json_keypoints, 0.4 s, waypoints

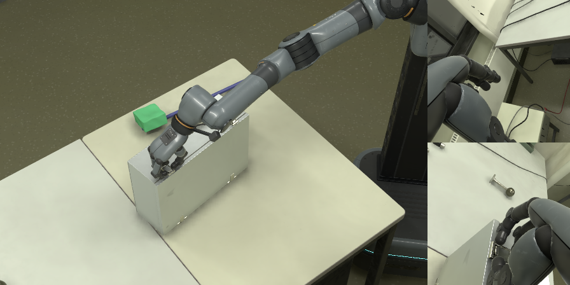R 562 -770 243, -1 -4 -100, 66 -75 2, 6, tips 17 29 107, 25 61 108, 6 44 70, -13 40 62. L 605 -47 436, 0 0 -100, -100 0 0, 96, tips 17 13 122, 29 -106 123, 6 -107 125, -18 -107 121. Camera 1694 -443 1734, -64 -11 -76, -15 99 -2
{"right": {"points": [563.2, -765.5, 362.7, 553.3, -759.8, 242.5, 570.7, -779.6, 243.0], "thumb": [16.9, 29.4, 107.1], "index": [25.2, 61.0, 108.2], "middle": [5.6, 43.5, 70.4], "ring": [-13.2, 40.1, 62.2]}, "left": {"points": [604.7, -46.8, 556.3, 546.7, -46.8, 436.3, 662.7, -46.8, 436.3], "thumb": [16.8, 12.6, 122.0], "index": [29.1, -106.0, 123.5], "middle": [5.6, -106.9, 124.6], "ring": [-18.0, -107.0, 121.0]}}

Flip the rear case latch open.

{"right": {"points": [562.3, -765.4, 367.8, 554.3, -762.1, 247.7, 567.5, -777.1, 248.1], "thumb": [17.8, 31.8, 106.0], "index": [25.2, 57.5, 107.1], "middle": [5.6, 43.5, 67.5], "ring": [-13.2, 41.1, 59.5]}, "left": {"points": [604.5, -46.9, 556.4, 546.5, -46.9, 436.4, 662.5, -46.9, 436.4]}}
